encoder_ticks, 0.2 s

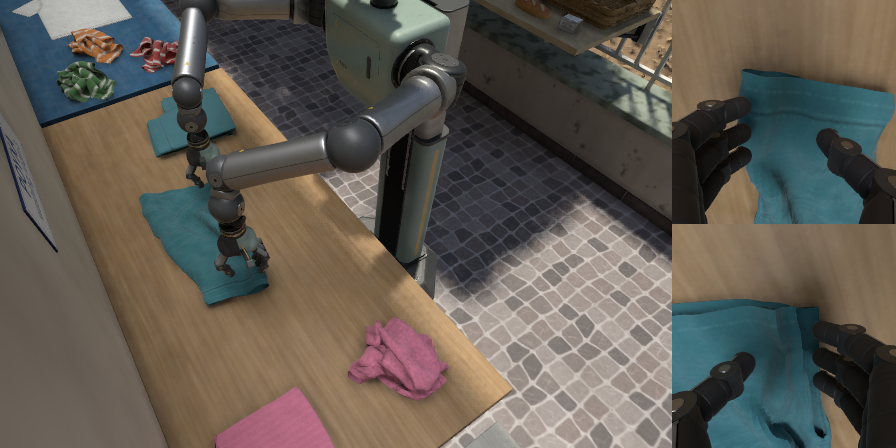R joints 98 28 -115 93 -69 6 -5, 548 -158 895, -1 1 -100, -94 35 1, 45, tips 0 -32 145, 23 31 147, 0 31 147, -23 31 146. L joints 102 24 -121 79 -67 16 -44, 613 193 919, 0 0 -100, 99 -15 0, 52, tips 0 35 145, 23 -34 147, 0 -34 147, -23 -34 147. Torso joints 759. Base. Camera 794 883 1898, -35 -53 -77, -83 56 -1
3164,2369,743,3111,1267,2119,1995,45,0,-32,145,23,31,147,0,31,147,-23,31,146,3213,2325,671,2944,1287,2228,1545,52,0,35,145,23,-34,147,0,-34,147,-23,-34,147,759,0,0,2048

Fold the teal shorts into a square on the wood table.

3157,2365,740,3097,1273,2117,1987,46,0,-33,145,23,31,147,0,31,147,-23,31,146,3201,2324,671,2945,1295,2218,1549,55,0,37,145,23,-36,147,0,-36,147,-23,-35,147,758,0,0,2048
